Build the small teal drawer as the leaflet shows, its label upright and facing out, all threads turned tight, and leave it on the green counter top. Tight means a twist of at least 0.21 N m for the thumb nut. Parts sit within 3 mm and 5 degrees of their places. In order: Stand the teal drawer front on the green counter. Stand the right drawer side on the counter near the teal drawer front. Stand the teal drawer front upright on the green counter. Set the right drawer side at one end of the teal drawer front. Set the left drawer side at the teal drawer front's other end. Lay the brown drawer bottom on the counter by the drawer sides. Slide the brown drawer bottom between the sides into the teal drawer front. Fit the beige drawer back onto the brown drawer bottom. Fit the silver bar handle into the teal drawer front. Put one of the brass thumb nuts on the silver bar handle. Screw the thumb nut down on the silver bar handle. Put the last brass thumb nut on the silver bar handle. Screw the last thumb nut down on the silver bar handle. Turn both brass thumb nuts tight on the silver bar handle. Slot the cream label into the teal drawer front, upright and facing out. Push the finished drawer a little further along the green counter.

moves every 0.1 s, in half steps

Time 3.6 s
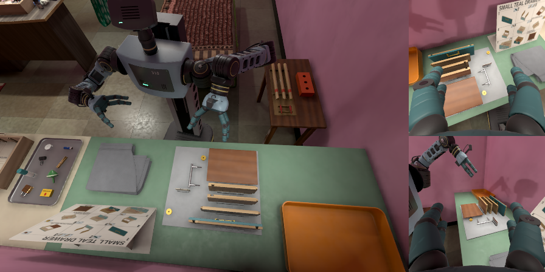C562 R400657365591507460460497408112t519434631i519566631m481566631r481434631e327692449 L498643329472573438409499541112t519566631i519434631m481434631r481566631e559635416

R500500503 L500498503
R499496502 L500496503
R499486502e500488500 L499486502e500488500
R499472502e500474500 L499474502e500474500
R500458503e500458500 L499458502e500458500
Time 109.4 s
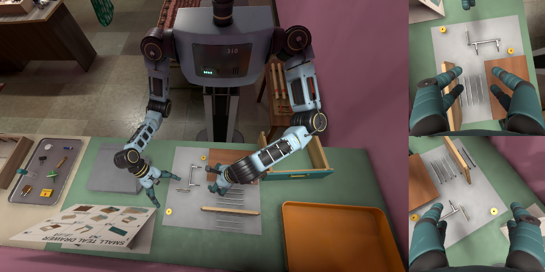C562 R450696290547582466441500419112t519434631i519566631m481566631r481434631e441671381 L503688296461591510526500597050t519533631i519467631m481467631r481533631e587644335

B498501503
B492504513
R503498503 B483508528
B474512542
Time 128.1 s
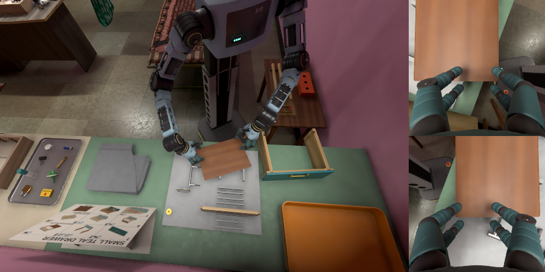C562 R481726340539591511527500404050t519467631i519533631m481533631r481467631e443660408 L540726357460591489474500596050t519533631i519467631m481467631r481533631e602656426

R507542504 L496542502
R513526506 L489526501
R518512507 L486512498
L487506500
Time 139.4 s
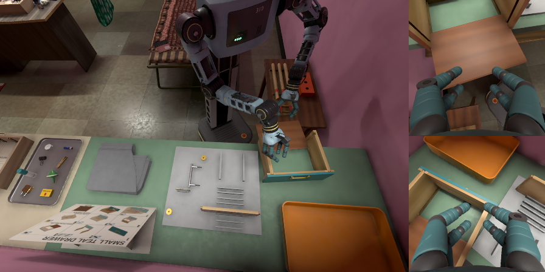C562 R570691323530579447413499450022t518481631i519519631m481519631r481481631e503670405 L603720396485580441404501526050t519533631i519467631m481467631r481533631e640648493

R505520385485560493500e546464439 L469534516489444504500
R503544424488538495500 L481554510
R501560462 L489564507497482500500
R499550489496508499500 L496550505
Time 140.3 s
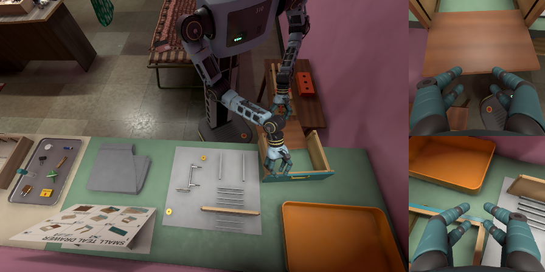C562 R571700307516574435403500476022t518481631i519519631m481519631r481481631e509665397 L599731398499577436400500501050t519533631i519467631m481467631r481533631e624659499

hold
hold
hold
R494498500 L497498500
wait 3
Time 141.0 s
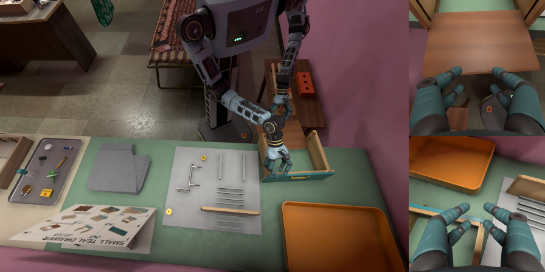C562 R571700307516574435403500476022t518481631i519519631m481519631r481481631e509665397 L599730398499577436400500501050t519533631i519467631m481467631r481533631e624659499

hold
R498514493500494500500 L492502491500496500500
R496526486500492500500 L486504483500494500500
R495534488500492500500 L482504475500494500500
R495532493 L485504472501494498500
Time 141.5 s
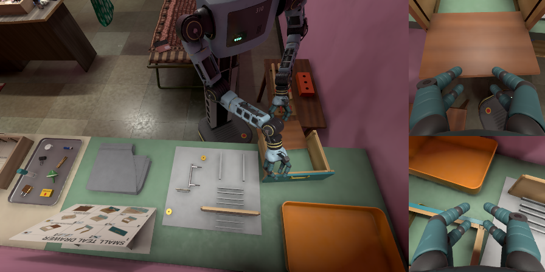C562 R571703305518574436404500473022t518481631i519519631m481519631r481481631e508665396 L598731395500577436400500499050t519533631i519467631m481467631r481533631e622661498

R496522499 L490502465
L496500458
L501500443
L501500430
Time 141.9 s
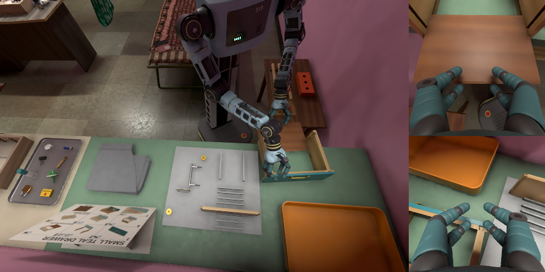C562 R571704305519574435404500472022t518481631i519519631m481519631r481481631e508665396 L597731389502577436400500497050t519533631i519467631m481467631r481533631e619665492

L500498425
L500498422
Rr500499501 L500498422e494516432
L500498422e494512430
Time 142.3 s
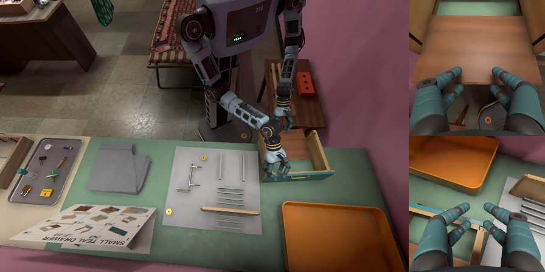C562 R571705305519574435404500472022t518481631i519519631m481519631r481481631e508665396 L597731376502577436400500497050t519533631i519467631m481467631r481533631e617668482

Rm500499501 L500498422e493510431
L500498422e490508431
L498498431e489504439
L499498442
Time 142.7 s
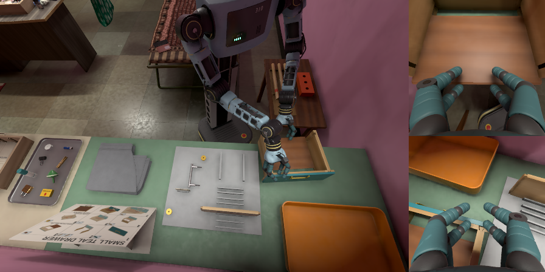C562 R571704305519574435404500472022t518481631i519519631m481519631r481481631e508665396 L598731364502577436400500497050t519533631i519467631m481467631r481533631e616670470

Rr500499501 L499498455
L500498463
L499500467
L499500470
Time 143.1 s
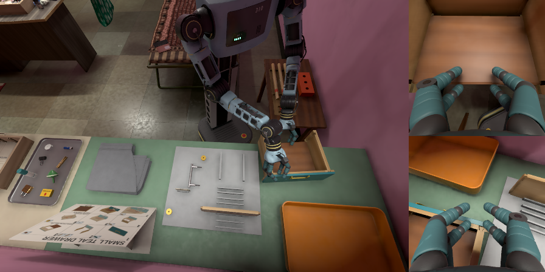C562 R571704305519574435404500472022t518481631i519519631m481519631r481481631e508665396 L598731357502577436400500497050t519533631i519467631m481467631r481533631e614670464

L500500479
hold
hold
hold
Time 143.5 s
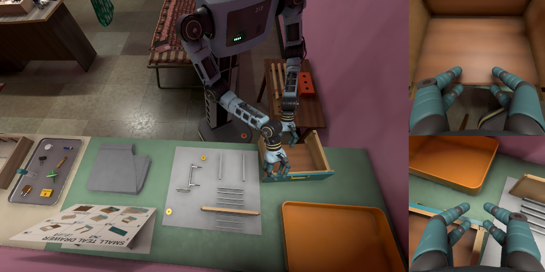C562 R571704305519574435404500472022t518481631i519519631m481519631r481481631e508665396 L598731355502577436400500497050t519533631i519467631m481467631r481533631e614670461

hold
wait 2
R497484500 L500482516t500490500i500510500m500510500r500495500
R496454502 L499458533
R486418504500498500500 L500418534t500495500i500505500m500505500r500495500
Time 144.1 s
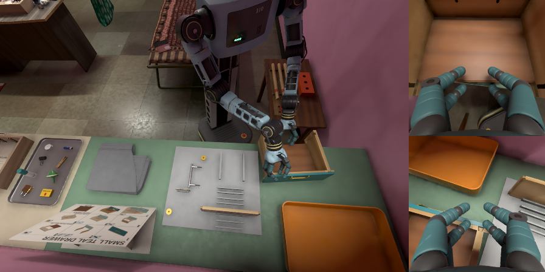C562 R570703304519574436404500472022t518481631i519519631m481519632r481480632e508665396 L598729356502577436400500497037t519526631i519473631m481473631r481530631e615670464

R467396511500496500500e483508501 L499380526t500497500i500504500m500504500r500495500e538486526
R425408524500494500500m500501499r500501499e456522512 L501354511500504500500r500495500e544478503
R386432530502492501500e427532525 L504352501504510498500t500500501i500501500m500501500r500499500e549472481
R357456537502490501500e405536538 L519386490514528496500t500495499i500508498m500508498r500492498
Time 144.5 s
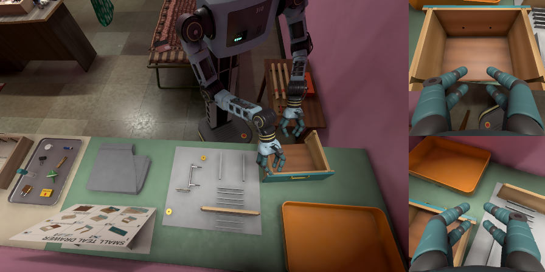C562 R561688307521575437405500469022t518481631i519519631m481519631r481481631e502668398 L598708359501577436400500499031t519524631i519476631m481476631r481525631e621667467

R344466539502488501500e394534542 L531428484525546492500t500499500i500501500m500501500r500499500
R340470541502488501500 L545466478533560489500r500499500
R340470541502488501500 L550486474536568488500r500501501
R340470541502488501500 L554494473536570486500
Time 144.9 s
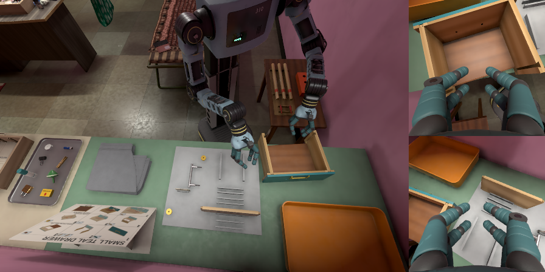C562 R532682314525575439408500462022t518481631i519519631m481519631r481481631e485673406 L606700355487588454406504533029t519523631i519478631m481478631r481523631e631659456

R339470543502486501500 L554496473534572484500
R339470543503486503500 L552498473532572480500
R339470543503488503500 L552498473532572477500
R340470541502488504500e409480549 L550500474529572472500
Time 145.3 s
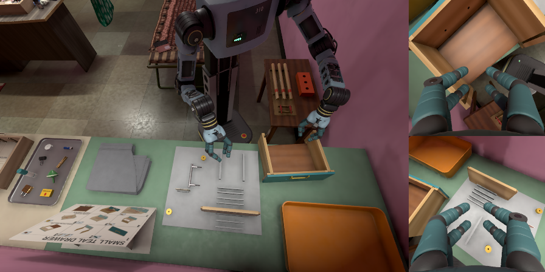C562 R506677320530576442411501455022t518481631i519519631m481519631r481481631e468673414 L614700351483596478427503569029t519523631i519478631m481477631r481523631e633650441

R344472539500488503500 L550500474526570469500
R363474536500490503500 L549500476523566470500
R389478530502492501500 L544500479520560473500
R430486522 L535500483516548477500
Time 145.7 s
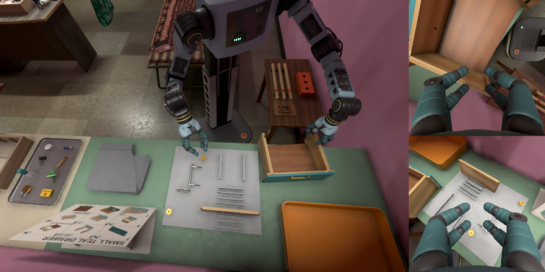C562 R487674325532576444413500450022t518481631i519519631m481519631r481481631e457670422 L621701348493600494454502589029t519523631i519478631m481477631r481523631e629641428

R464492512 L526500488511536483500
L516500493506522490500
R497498503
hold
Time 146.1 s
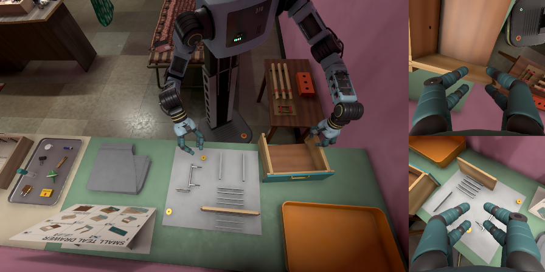C562 R482673326533577445414500449022t518481631i519519631m481519631r481481631e455669423 L625701346499600500470500595029t519523631i519478631m481477631r481523631e626638422

hold
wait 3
R503500503 L500500506
hold
hold
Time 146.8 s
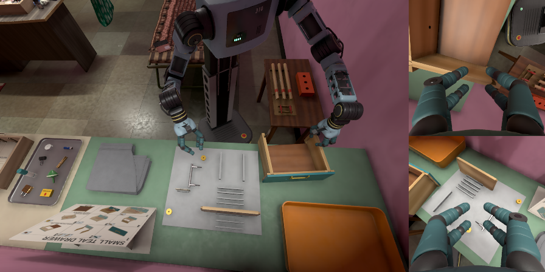C562 R482673326532577445414500450022t518481631i519519631m481519631r481481631e455669423 L625701346500600500470500595029t519523631i519478631m481477631r481523631e626638422

hold
hold
B501498498
B503491494
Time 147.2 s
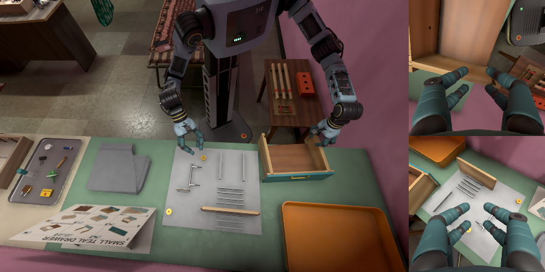C562 R482673326532577444413500450022t518481631i519519631m481519631r481481631e455669423 L624701345500600500470500595029t519523631i519478631m481477631r481523631e626638422

B505482487
B508471480
B510462473
B513454468
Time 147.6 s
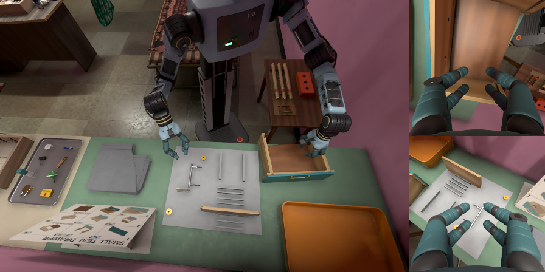C562 R463673321528577442410500456022t518481631i519519631m481519631r481481631e444669419 L607701331499600500476500597029t519523631i519478631m481477631r481523631e614638409

L496498499 B514448463
B515443459
B516439457
B517436455
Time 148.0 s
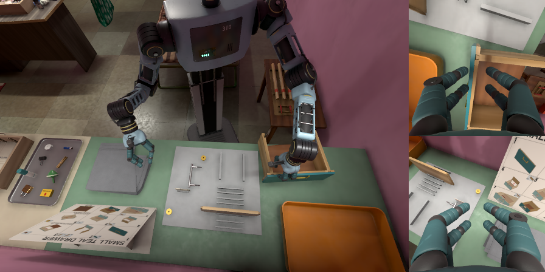C562 R432673314522577440406500465022t518481631i519519631m481519631r481481631e421669414 L576701309499600500487500599029t519523631i519478631m481477631r481523631e589638384

B517436455
B516437455
B516440457
B515444460
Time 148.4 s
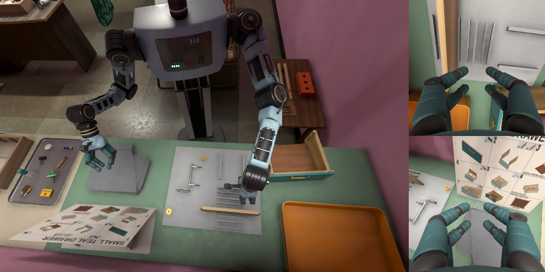C562 R386673311514577437402500479022t518481631i519519631m481519631r481481631e394669412 L528701285500600500501500600029t519523631i519478631m481477631r481523631e557638360

B513450465
B511457470
B510466475
B507475482
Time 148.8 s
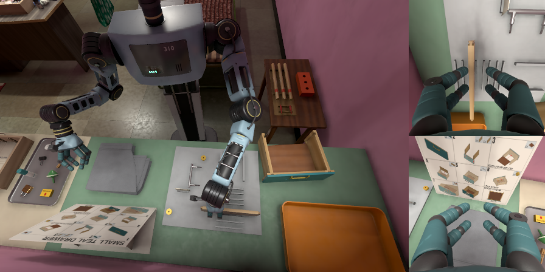C562 R362673312509577436401500487022t518481631i519519631m481519631r481481631e375669412 L502701275500600500509500600029t519523631i519478631m481477631r481523631e533638346

B504484489
hold
hold
hold
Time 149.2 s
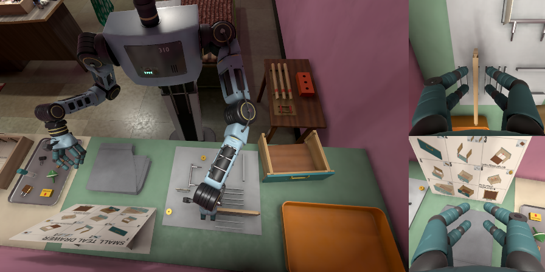C562 R357673313507577436401500489022t518481631i519519631m481519631r481481631e371669412 L495701273500600500511500599029t519523631i519478631m481477631r481523631e527638343

hold
hold
L496498502
hold
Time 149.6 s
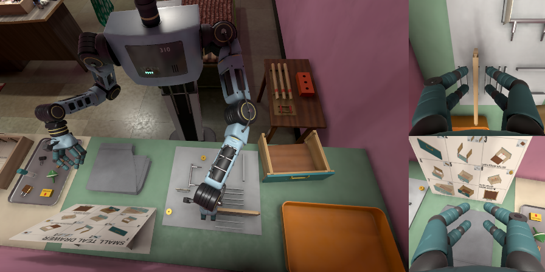C562 R357673313507577436401500489022t518481631i519519631m481519631r481481631e371669412 L495701273500600500511500599029t519523631i519478631m481477631r481523631e527638343

hold
hold
hold
hold
hold
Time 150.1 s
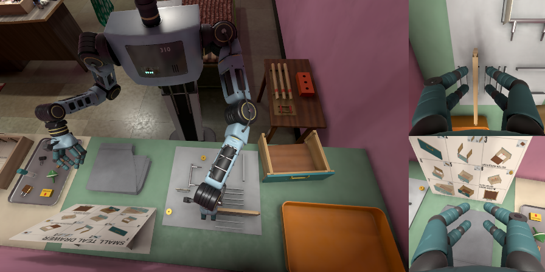C562 R357673313507577436401500489022t518481631i519519631m481519631r481481631e371669412 L496701273500600500511500599029t519523631i519478631m481477631r481523631e527638343

hold
hold
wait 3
L506518500
L510538498500498500500
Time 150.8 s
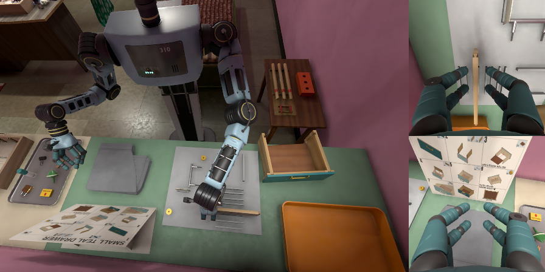C562 R357673313507577436401500489022t518481631i519519631m481519631r481481631e371669412 L496701273500600500511500599029t519523631i519478631m481477631r481523631e527638343

L513554497
L510556498
L508554499
L504548501
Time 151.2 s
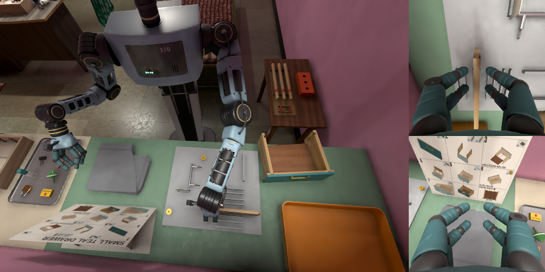C562 R357673313507577436401500489022t518481631i519519631m481519631r481481631e371669412 L497710272500600501510500599029t519523631i519478631m481477631r481523631e523639343

L503532503
L500516503
hold
hold
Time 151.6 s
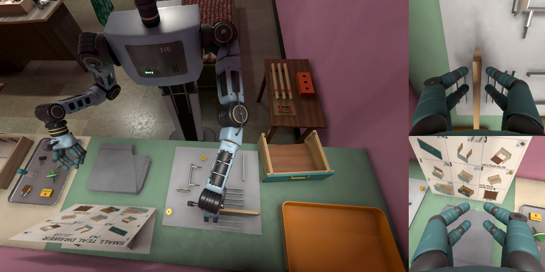C562 R357673313507577436401500489022t518481631i519519631m481519631r481481631e371669412 L497715272500600500510500599029t519523631i519478631m481477631r481523631e520640343

hold
Lt500495500i500504500m500505500r500495500
hold
Lt500495500i500504500r500495500
Lt500495500i500504500m500505500r500495500
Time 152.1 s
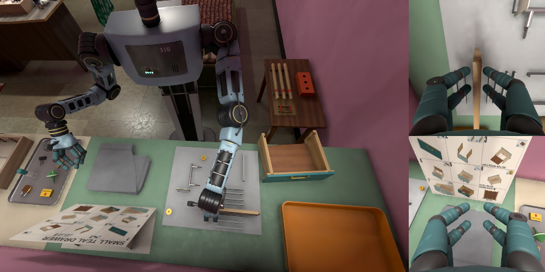C562 R357673313507577436401500489022t518481631i519519631m481519631r481481631e371669412 L497715272500600500510500599020t519517631i519481631m481482631r481519631e520640343

Lt500495500i500504500m500504500r500495500
Lt500495500i500504500m500504500r500495500
Lt500495500i500504500m500505500r500495500
Lt500495500i500504500r500495500
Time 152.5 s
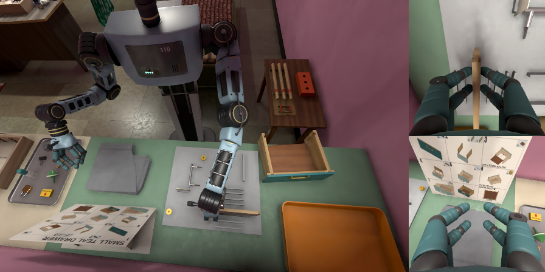C562 R357673313507577436401500489022t518481631i519519631m481519631r481481631e371669412 L497715272500600500510500599011t519512631i519485631m481486631r481513631e520640343

Lt500500499i500504500m500499500r500495500
Lt500498499i500501499m500502499r500498499
Lt500489495i500516493m500517492r500484492
Lt500479489i500529483m500531482r500471482
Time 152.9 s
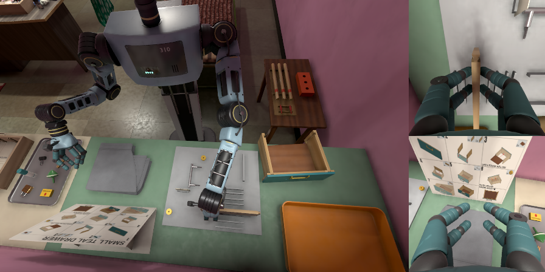C562 R357673313507577436401500489022t518481631i519519631m481519631r481481631e371669412 L497715272500600500510500599008t519511631i519487631m481487631r481511631e520640343

L502496504t500474485i500537475m500538474r500464474
L502476504
L502452504t500476486
L502418501m500536475
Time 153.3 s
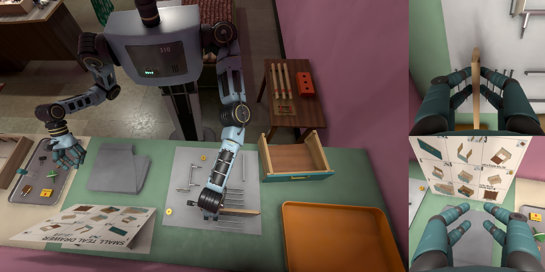C562 R357673313507577436401500489022t518481631i519519631m481519631r481481631e371669412 L497712272500600500510500599005t519509630i519488630m481488630r481510630e522640343

L502390501
L503370503
L502366504
L502376504e524458487
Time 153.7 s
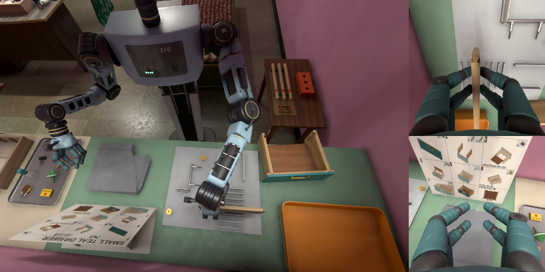C562 R357673313507577436401500489022t518481631i519519631m481519631r481481631e371669412 L497691272499600500510500599005t519509630i519488630m481488630r481510630e529636342

L500396503
L500430503
L500464503
hold
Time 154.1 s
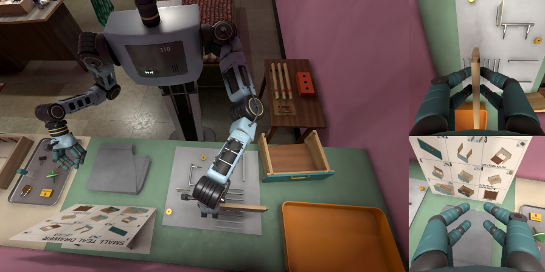C562 R357673313507577436401500489022t518481631i519519631m481519631r481481631e371669412 L497680272499600500510500599005t519509630i519488630m481488630r481510630e531631341

hold
hold
L520498522
L542498546500498497500
L572498573500496500500
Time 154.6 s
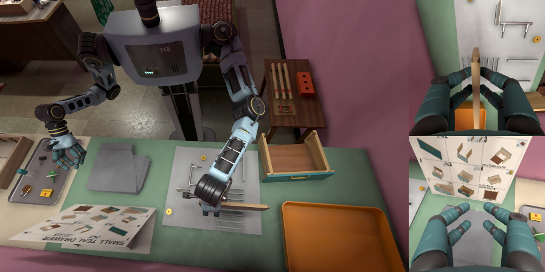C562 R357673313507577436401500489022t518481631i519519631m481519631r481481631e371669412 L500680275500600500510500600005t519509630i519488630m481488630r481510630e535633343

L592496593500496500500
L606496607500496500500
L608496614501496498500
L610496615501494498500
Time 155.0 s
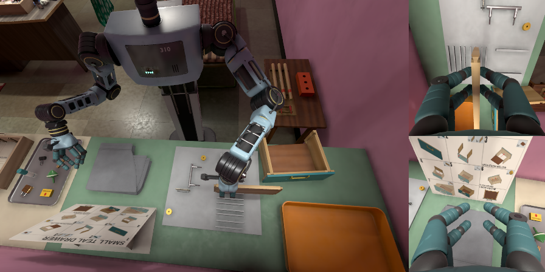C562 R357673313507577436401500489022t518481631i519519631m481519631r481481631e371669412 L515679290499600499507501600005t519509630i519488630m481488630r481510630e554637356

L608496617
L610496615503494500500
L610498615e596436622
L610496615504496498500
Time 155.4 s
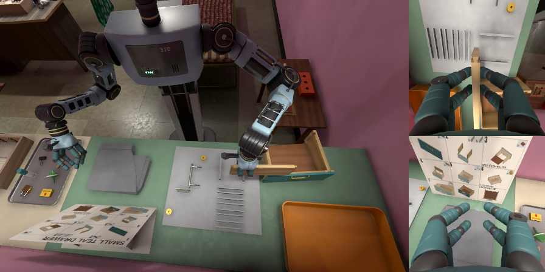C562 R357673313507577436401500489022t518481631i519519631m481519631r481481631e371669412 L531679307499600499505501600005t519509630i519488630m481488630r481510630e571632376

L610496615503496497500
L608496617503494497500
L607494616
L607494616503496500500
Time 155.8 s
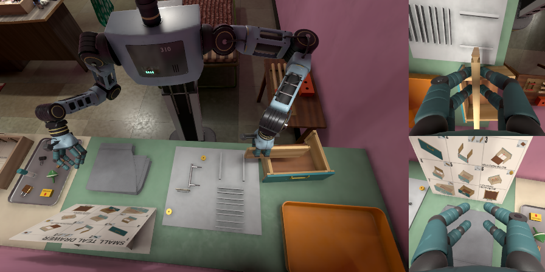C562 R357673313507577436401500489022t518481631i519519631m481519631r481481631e371669412 L549679325500600499502501600005t519509630i519488630m481488630r481510630e582609396

L608494614503496500500e482330590
L609494612500494500500
L608496611500494500500
L595506601501494498500
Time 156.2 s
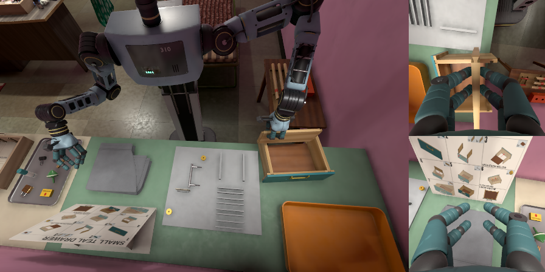C562 R357673313507577436401500489022t518481631i519519631m481519631r481481631e371669412 L568679346499600500500500600005t519509630i519488630m481488630r481510630e578583411

L577522583501496498500
L549540554t500477487i500536475
L525548526
L508538509
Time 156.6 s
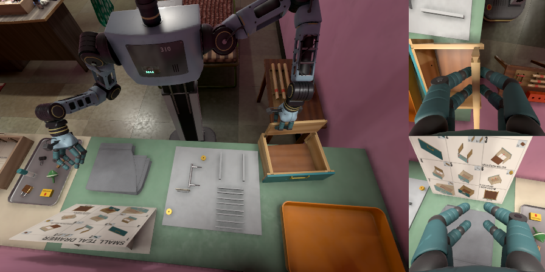C562 R357673313507577436401500489022t518481631i519519631m481519631r481481631e371669412 L578684357499600500498500600005t519509630i519488630m481488630r481510630e576579414

L500520503
hold
hold
hold
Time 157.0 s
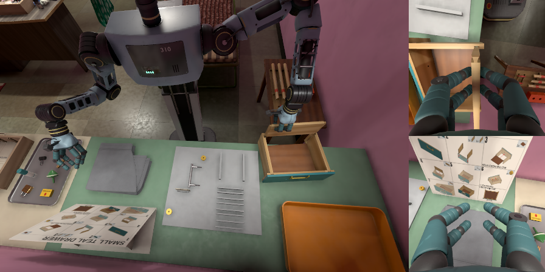C562 R357673313507577436401500489022t518481631i519519631m481519631r481481631e371669412 L579687357499600501498499600005t519509630i519488630m481488630r481510630e576581413

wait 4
L497496500
hold
hold
hold
L500502503497500497500
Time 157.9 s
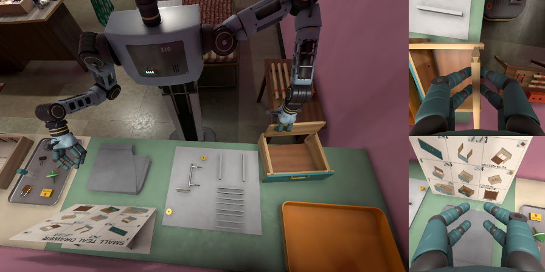C562 R357673313507577436401500489022t518481631i519519631m481519631r481481631e371669412 L578687357499600501498499600005t519509630i519488630m481488630r481510630e576581413

L502506504495502496500
L503506505
L502504504
hold
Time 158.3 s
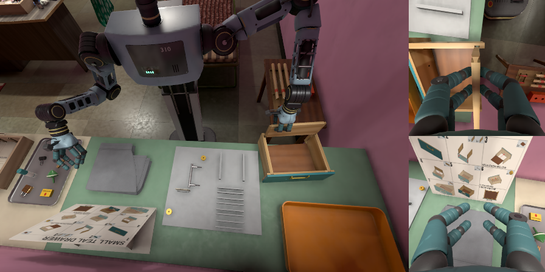C562 R357673313507577436401500489022t518481631i519519631m481519631r481481631e371669412 L579688357501600499499501600005t519509630i519488630m481488630r481510630e576580413

hold
hold
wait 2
L497500503501500498500
L499502504
